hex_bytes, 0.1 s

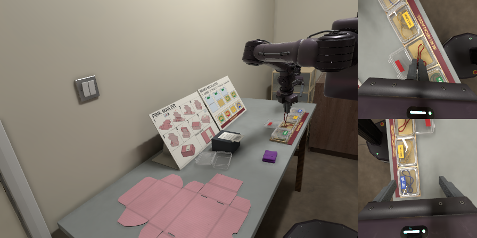R 697 460 1423, -26 91 -34, -79 0 61, 102. L 569 482 1197, 19 95 24, 32 17 -93, 3. Base. Camera 605, -4 36 93, 99 11 0

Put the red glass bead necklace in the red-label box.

8008008008008008001367D58018A1800800800FFC800800800
